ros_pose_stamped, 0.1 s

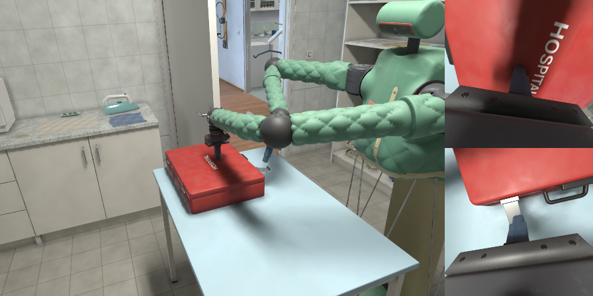R 516 -265 130, 35 5 -93, 17 -99 1, 0. L 724 -381 118, 0 0 -100, 99 17 0, 0. Base. Camera 957 1034 808, -16 -90 -41, -98 20 -4
right_pose: {position: {x: 0.5159, y: -0.2649, z: 0.1297}, orientation: {x: -0.980, y: -0.083, z: -0.182, w: 0.012}}
right_gripper: {position: 0.0000}
left_pose: {position: {x: 0.7238, y: -0.3812, z: 0.1176}, orientation: {x: 0.645, y: 0.764, z: 0.001, w: 0.002}}
left_gripper: {position: 0.0000}
base: {forward: 0.0000, left: 0.0000, turn_left: 0.000}

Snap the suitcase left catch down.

right_pose: {position: {x: 0.5174, y: -0.2495, z: 0.1172}, orientation: {x: -0.980, y: -0.084, z: -0.181, w: 0.013}}
left_pose: {position: {x: 0.7228, y: -0.3805, z: 0.1036}, orientation: {x: 0.646, y: 0.763, z: -0.001, w: 0.001}}
left_gripper: {position: 0.0004}
